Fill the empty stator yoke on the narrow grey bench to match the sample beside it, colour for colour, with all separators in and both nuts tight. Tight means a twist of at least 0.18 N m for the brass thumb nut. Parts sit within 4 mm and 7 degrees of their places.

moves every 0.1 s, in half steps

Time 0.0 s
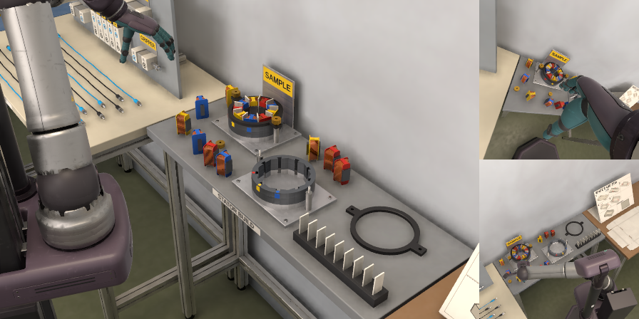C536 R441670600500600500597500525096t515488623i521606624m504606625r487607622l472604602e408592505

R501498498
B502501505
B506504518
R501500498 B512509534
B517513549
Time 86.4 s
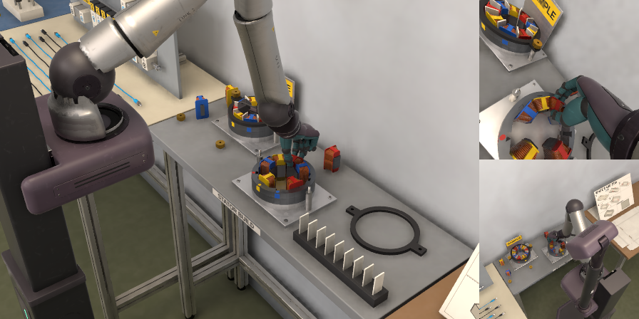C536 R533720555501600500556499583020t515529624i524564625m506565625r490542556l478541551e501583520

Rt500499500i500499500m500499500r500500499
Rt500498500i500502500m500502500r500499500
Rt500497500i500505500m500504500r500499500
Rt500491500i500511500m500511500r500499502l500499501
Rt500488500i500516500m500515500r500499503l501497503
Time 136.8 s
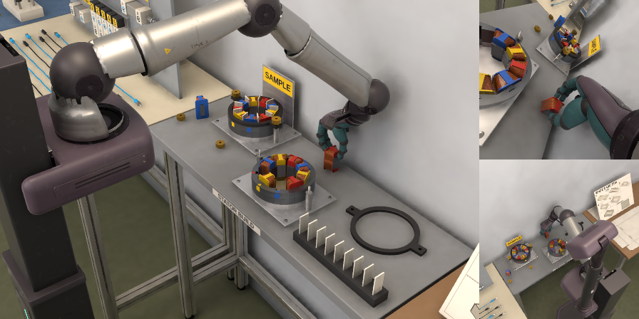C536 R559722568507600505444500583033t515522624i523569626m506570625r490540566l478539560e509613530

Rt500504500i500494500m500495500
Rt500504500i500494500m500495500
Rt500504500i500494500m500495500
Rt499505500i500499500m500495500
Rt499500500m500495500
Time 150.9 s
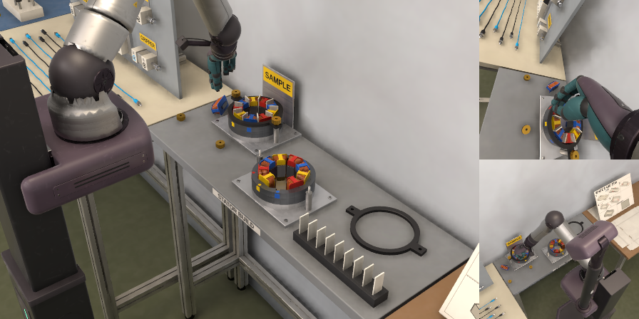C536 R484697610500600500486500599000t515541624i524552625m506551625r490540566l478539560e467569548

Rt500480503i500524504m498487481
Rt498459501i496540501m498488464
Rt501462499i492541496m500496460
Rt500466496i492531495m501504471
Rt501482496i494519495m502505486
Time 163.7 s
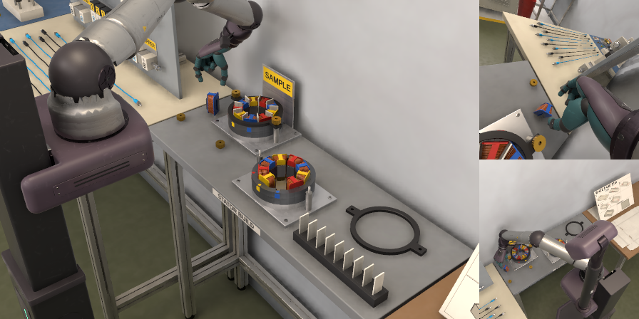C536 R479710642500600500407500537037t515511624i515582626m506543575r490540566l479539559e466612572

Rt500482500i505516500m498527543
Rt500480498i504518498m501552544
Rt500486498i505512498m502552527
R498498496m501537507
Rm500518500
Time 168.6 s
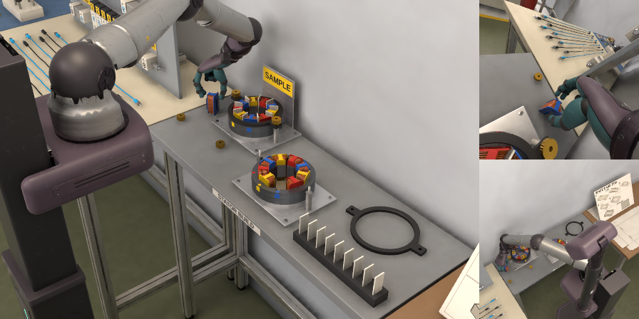C536 R478722643500600500407500536042t515518625i524575625m506575625r490540566l479539560e468623573

Rt500505500i500495500m500495500
Rt500504500i500495500m500495500
Rt500504500i500495500m500495500
Rt500505500i500495500m500495500
Rt500505500i500495500m500495500
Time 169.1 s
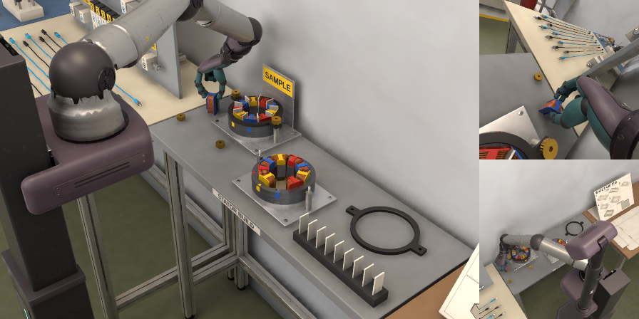C536 R478722643500600500407500536029t515524625i524568625m506568625r490540566l479539560e468623573

Rt500505500i500495500m500495500
Rt500505500i500495500m500495500
Rt500504499i500498499m500498499
Rt501512497i499496499m500496498r500500498l500500498
Rt501519494i498492497m500492496r500500497
Rt502520493i498491497m500491496l501500497
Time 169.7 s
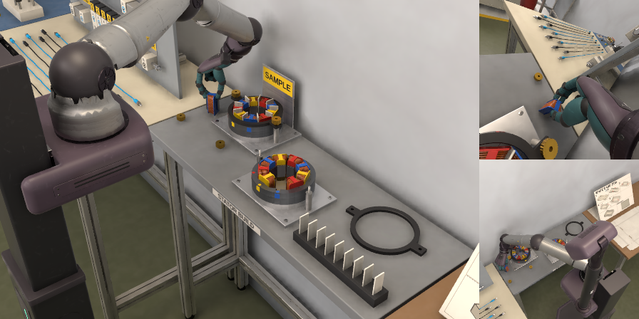C536 R478722643500600500407500536022t515528625i524565625m506565625r490540565l479539559e468623573

Rt502520494i499489497m499489496r500500497
Rr500500497l501501497
Rr500500497
Rm500490496r500500497l500500498
Rr500500497l500500498
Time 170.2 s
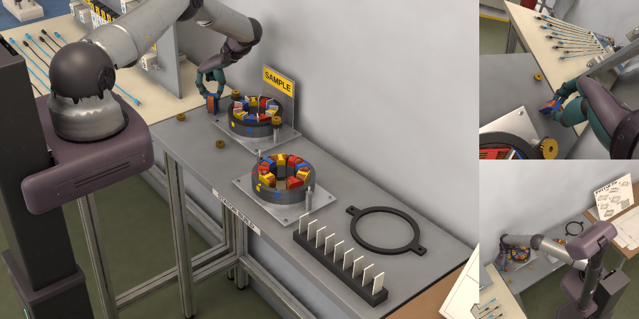C536 R478722643500600500407500536020t515528624i524564625m506564625r490540560l479540554e468623573

R501488496
R500478497r500501498l500501498
R498454496
R494434492
R491416484500502500500r500501498l500501499
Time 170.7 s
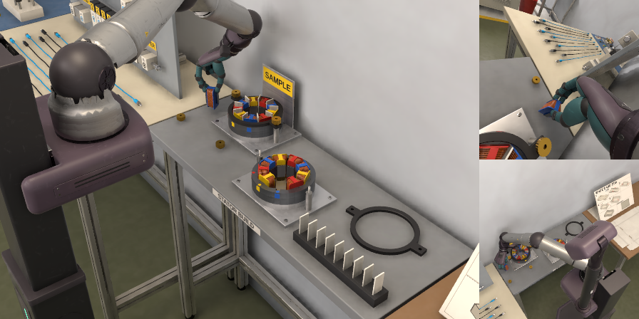C536 R478715642500600500407500536020t515528624i524564625m507564625r490541558l479541552e467617572

R489410474500506500500
R489420447500512500500
R487438419500518500500r499502499
R486456393499524501500
R488466382499528501500e503390443
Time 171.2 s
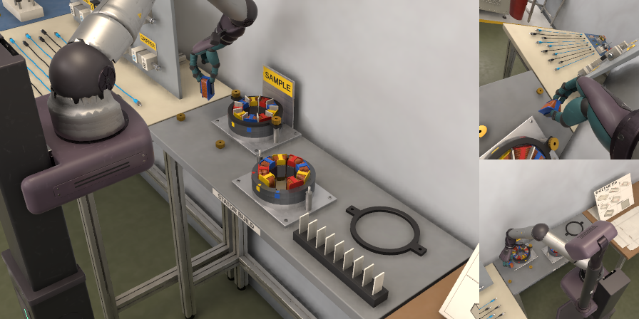C536 R476702631500600500411500545020t515528624i524564625m507564625r490543556l478542551e464592566

R496474376500532500500
R509478373500536500500
R527484374500540500500
R543488377499544501500
R556492381499546501500
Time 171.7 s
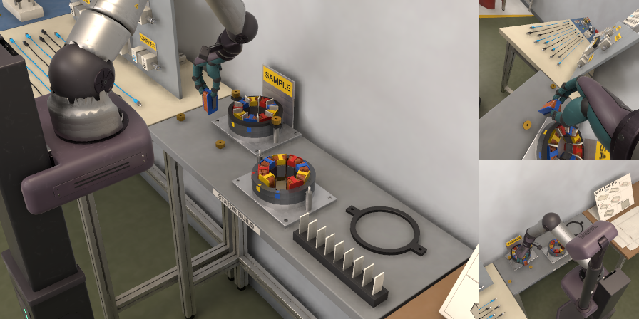C536 R479698605500600501427499568020t515528624i524564625m507564625r490543556l478542551e468574552

R566494382497548500500
R570496383499550499500
R572496384499550499500e539474436
R570496383500550500500e541480437
R572498384500548500500e538484440
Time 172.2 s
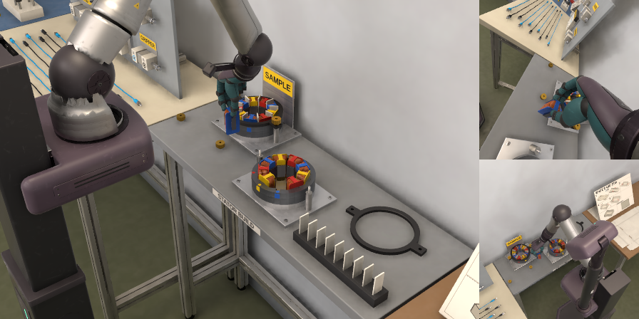C536 R495698577500600500460500592020t515528624i524564625m507564625r490543556l478542551e475567539

R572498384500548500500
R570498386500548500500
R570496386500550500500
R570496386500550500500
R572496384499550499500
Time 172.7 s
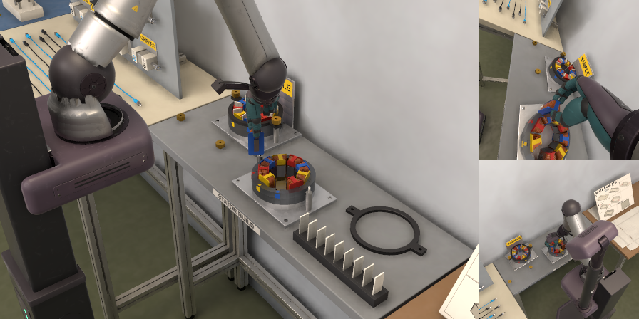C536 R511697553500600501496499600020t515528624i524564625m507564625r490543556l478542551e482565527

R569498387497548500500
R563504398500544500500
R552514412500538500500
R535524440500526500500
R519528466
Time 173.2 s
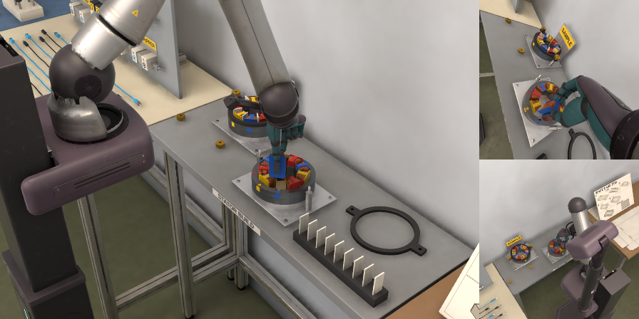C536 R522700535500600500522500597020t515528624i524564625m507564625r490543556l478542551e489567518

R506520487
hold
hold
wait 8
R497500500
Rt503521494
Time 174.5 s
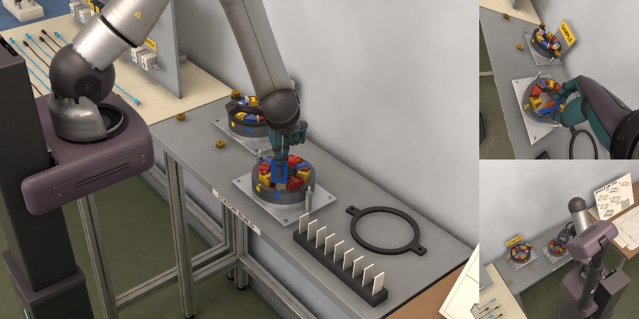C536 R523702534500600500524500597020t515528624i524564625m507564625r490543556l478542551e491569518

hold
hold
R500506500500502500500
R503516503
R503526503501502499500
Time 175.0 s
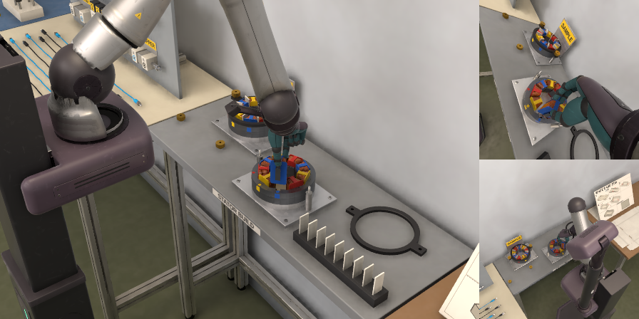C536 R523703534500600500525500597020t516528625i524564625m507564625r490543556l478542551e492570519

R500534500
R499534499
R497532497
R499528499
R499522499
